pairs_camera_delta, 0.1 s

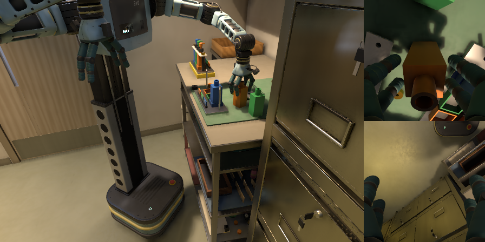R -217 -147 635, 6 85 52, 52 -47 71, 112, tips 19 -66 131, 19 66 131, -19 66 131, -19 -66 131. L 282 -149 1075, 6 85 52, -84 33 -43, 59, tips 19 38 131, 19 -37 131, -19 -37 131, -19 38 131. Base. Camera 1402, -6 -85 -52

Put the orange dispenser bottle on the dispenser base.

R: position x=+0 y=+0 z=+0 rotation rx=-0.1 ry=+0.0 rz=+0.0 | L: position x=+0 y=+0 z=+0 grip=-10 thumb thumb_x=+0 thumb_y=-5 thumb_z=+0 index index_x=+0 index_y=+5 index_z=+0 middle middle_x=+0 middle_y=+5 middle_z=+0 ring ring_x=+0 ring_y=-5 ring_z=+0 | base forward=+0 left=+0 turn_left=+0.0
